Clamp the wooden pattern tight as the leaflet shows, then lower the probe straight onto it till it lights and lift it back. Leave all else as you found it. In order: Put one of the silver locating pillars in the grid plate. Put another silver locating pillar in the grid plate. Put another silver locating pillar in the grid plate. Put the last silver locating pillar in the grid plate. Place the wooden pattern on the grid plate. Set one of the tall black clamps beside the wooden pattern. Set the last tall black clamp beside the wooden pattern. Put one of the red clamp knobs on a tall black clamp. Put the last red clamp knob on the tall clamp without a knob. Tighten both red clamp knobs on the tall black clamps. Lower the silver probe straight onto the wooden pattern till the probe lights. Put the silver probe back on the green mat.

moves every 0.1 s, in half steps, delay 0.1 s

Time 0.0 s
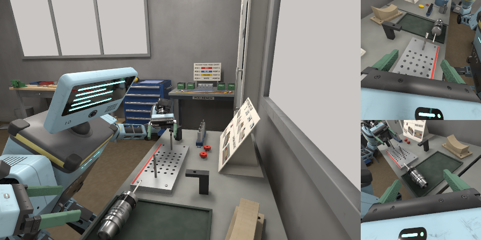C518 R437580344563544564572500430110e372626295 L478592460500549413400505503110e448620553

hold
R500496500 L500496500
R500488500e503490500 L500488500e500488500
R498476501e503480500 L498476501e497476500
R497466500e501470502 L498464501e494466499
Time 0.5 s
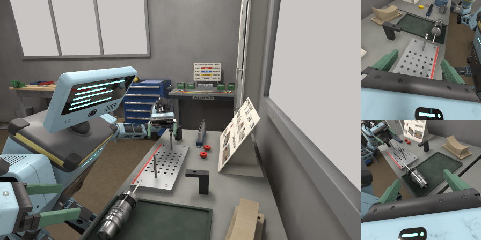C518 R437578344563544564572500430110e373625295 L478590460500549413400505503110e449619553

R499458498e500460500 L499456498e496458498
R500450500e500450497 L499450498e499452498
R500448500499500498500e499448496 L500448500e500452497
R500454500e499454498 L501454502499500498500e499456498
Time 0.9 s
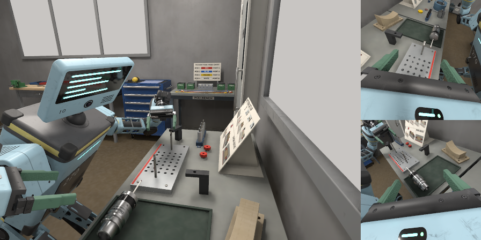C518 R436567344563544564572500430110e373616295 L478580460500549413400505503110e448610552

R500460500e500460500 L500460500e497460500
R500462500e498464501 L500462500e497462500
R500460500e498462501 L500460500e498460497
R500458500e498458501 L500458500e496456498
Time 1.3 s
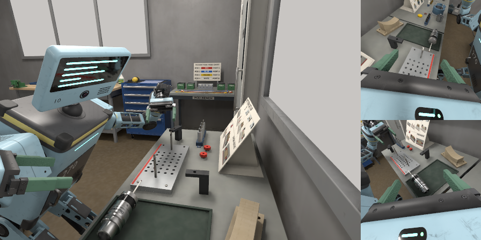C518 R436558344563544564572499430110e373606295 L478570460500549413400505503110e448601552

R500454500e499454498 L500454500e497452500
R500456500e500458500 L500456500e497456500
R500458500502500499500e498460501 L500458500e496456498
R500460500e497462502 L500460500e494456499
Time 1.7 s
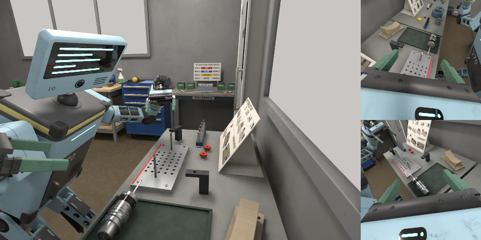C518 R436547344563543564572499430110e372594295 L478559460500549413400505503110e447589551

R498458501e498458501 L500458500e494454499
R498456501e500454500 L500456500e494454499
R500460500e498458501 L498460501e493456498
R500464500e497462502 L500464500e492458499
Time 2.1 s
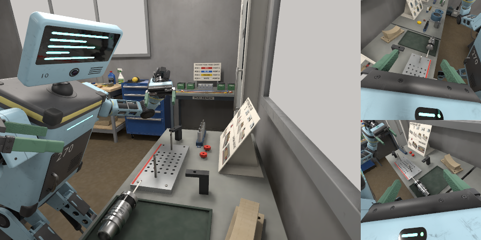C518 R436539344563543564572499430110e372587295 L478551460500549413400505503110e446581551

R500462500e497460502 L500462500e492458499
R502466499e498462504 L500466500e489458498
R503474500e496472508 L503476500e484462502
R503486500500500503500e498482507 L503488500501500502500e486474501
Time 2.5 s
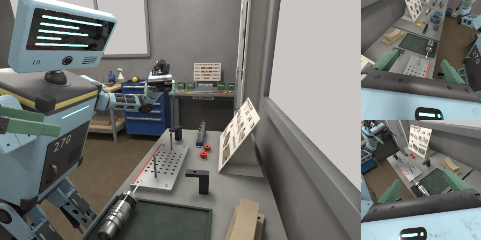C518 R436531344563543564572499430110e371578296 L478543460500549413400505503110e443570551

R503498500 L503500500
R502502499
hold
hold
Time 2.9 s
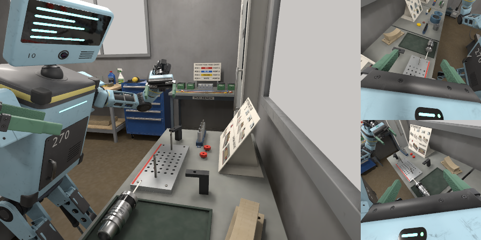C518 R437531344563544564572500430110e371577296 L478544460499549413400504503110e442569551

hold
L512512513503492500500
L527526530507484500460
L541542549513474501460
